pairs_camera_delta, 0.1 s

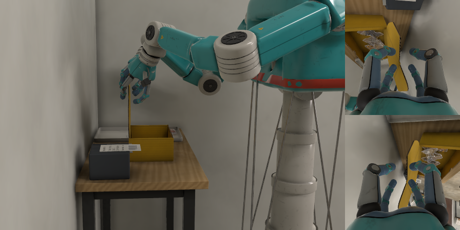R -157 -102 1498, -37 87 -31, 71 5 -70, 43, tips 0 -28 123, 28 0 123, 0 28 123, -28 0 123. L -128 -63 1239, -45 73 51, -57 21 -80, 43, tips 0 28 123, 28 0 123, 0 -28 123, -28 0 123. Base. Camera 368, 1 -99 -17

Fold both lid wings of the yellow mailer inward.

R: position x=+1 y=+17 z=+2 grip=-9 thumb thumb_x=+0 thumb_y=+4 thumb_z=+0 index index_x=-4 index_y=+0 index_z=+0 middle middle_x=+0 middle_y=-4 middle_z=+0 ring ring_x=+4 ring_y=+0 ring_z=+0 | L: position x=-1 y=+19 z=+3 grip=-9 thumb thumb_x=+0 thumb_y=-4 thumb_z=+0 index index_x=-5 index_y=+0 index_z=+0 middle middle_x=+0 middle_y=+5 middle_z=+0 ring ring_x=+5 ring_y=+0 ring_z=+0
